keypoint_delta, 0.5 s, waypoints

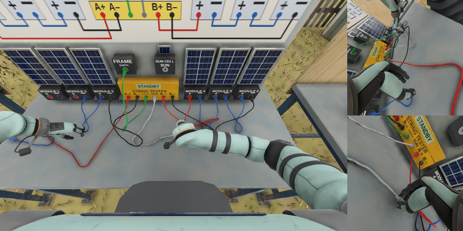R 43 597 321, 16 98 7, -16 -4 99, 8, tips 12 27 105, 19 47 105, 3 48 105. L -410 543 275, -6 99 13, -90 0 -43, 26, tips 13 -20 104, 18 -59 105, 4 -59 105. Base. Head 0 54. Camera 631, 0 82 57, 100 0 0

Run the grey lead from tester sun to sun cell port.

R485399514495499522482500499t503521493i498487495m501494497 L501499500495500498504500501t500500500i501500500m500500500 B500500500
